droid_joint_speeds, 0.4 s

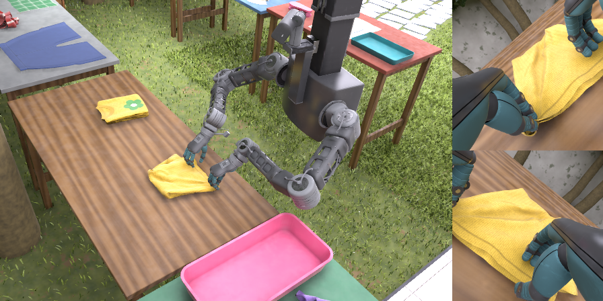R joints 36 50 -59 122 25 -68 52, 486 -138 32, 6 2 -100, 97 24 6, 35, tips 14 22 124, 21 72 126, 4 71 126, -13 72 122. L joints 67 32 -97 119 18 -81 91, 464 21 31, 14 -1 -99, -99 9 -14, 0, tips 16 -40 125, 21 -52 126, 9 -53 126, -12 -47 122. Torso joints 292. Base. Camera 1093 1227 1335, -37 -68 -63, -90 44 6

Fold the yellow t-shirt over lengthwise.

[-0.04, -0.02, -0.02, -0.06, -0.06, 0.06, 0.00, 0.64, 0.000, 0.000, 0.000, 0.000, 0.000, 0.000, 0.000, 0.000, 0.000, 0.000, 0.000, 0.000, 0.00, 0.00, 0.00, 0.00, 0.00, 0.00, 0.00, 1.00, 0.000, 0.000, 0.000, 0.000, 0.000, 0.000, 0.000, 0.000, 0.000, 0.000, 0.000, 0.000, 0.000, 0.000, 0.000, 0.000]
